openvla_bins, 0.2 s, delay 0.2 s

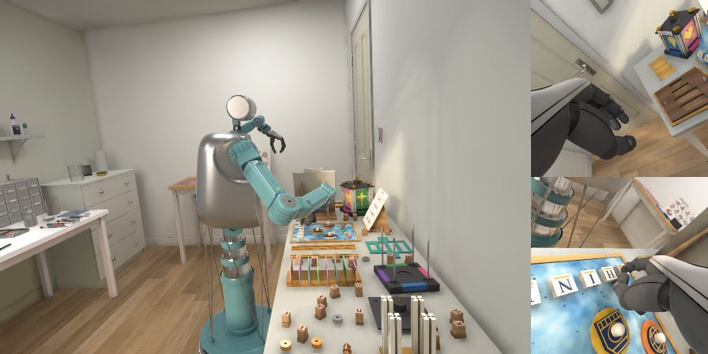R 216 239 1434, 7 97 22, -38 -18 91, 0, tips 33 78 95, 30 119 117, 5 40 64. L 78 -162 1948, 8 98 17, -100 8 -2, 20, tips 15 -29 124, 21 -64 125, 4 -64 125. Base. Camera 507, -8 -98 -17

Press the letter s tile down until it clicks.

128 128 128 128 128 128 0 128 128 128 128 125 128 128 128 128 128 128 128 128 128 128 53 128 128 128 128 128 128 128 128 128 128 128 128
